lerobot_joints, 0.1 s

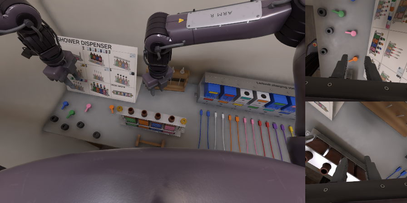R joints 105 15 -111 99 -71 11 142, 451 -23 183, 0 0 -100, 52 -85 1, 35. L joints 118 59 -122 104 -79 12 -151, 472 323 224, 0 0 -100, 98 -22 0, 35. Torso joints 806. Base. Camera 127 3 679, 48 -1 -88, -1 -100 0
{"right_j1.pos": 104.7, "right_j2.pos": 15.3, "right_j3.pos": -110.8, "right_j4.pos": 99.2, "right_j5.pos": -71.2, "right_j6.pos": 10.7, "right_j7.pos": 141.7, "right_grip.pos": 32, "left_j1.pos": 118.3, "left_j2.pos": 59.3, "left_j3.pos": -122.0, "left_j4.pos": 104.1, "left_j5.pos": -79.3, "left_j6.pos": 11.6, "left_j7.pos": -150.7, "left_grip.pos": 32, "t1.pos": 806.4, "forward.pos": 0.0, "left.pos": 0.0, "turn_left.pos": 0.0}

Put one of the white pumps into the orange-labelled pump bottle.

{"right_j1.pos": 104.8, "right_j2.pos": 16.0, "right_j3.pos": -110.7, "right_j4.pos": 100.1, "right_j5.pos": -71.2, "right_j6.pos": 10.5, "right_j7.pos": 141.9, "right_grip.pos": 32, "left_j1.pos": 118.5, "left_j2.pos": 59.3, "left_j3.pos": -121.8, "left_j4.pos": 104.8, "left_j5.pos": -79.6, "left_j6.pos": 11.4, "left_j7.pos": -150.0, "left_grip.pos": 32, "t1.pos": 806.4, "forward.pos": 11.9, "left.pos": 2.9, "turn_left.pos": 1.5}
